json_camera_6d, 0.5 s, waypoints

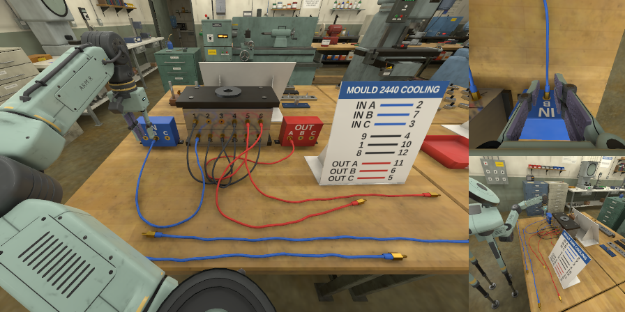R -312 -79 546, 0 75 66, -100 2 -2, 26. Base. Head -14 41. Camera 405, 0 -75 -66
{"arm": {"position": [-0.312, -0.079, 0.546], "rotation": [0.027, 0.662, -0.749, -1.000, 0.019, -0.019], "gripper": 0.026}, "base": [0.000, 0.000, 0.000], "head": [-0.251, 0.721]}

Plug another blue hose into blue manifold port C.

{"arm": {"position": [-0.284, -0.038, 0.481], "rotation": [0.353, 0.619, -0.702, -0.936, 0.235, -0.263], "gripper": 0.026}, "base": [0.000, 0.000, 0.000], "head": [-0.252, 0.718]}
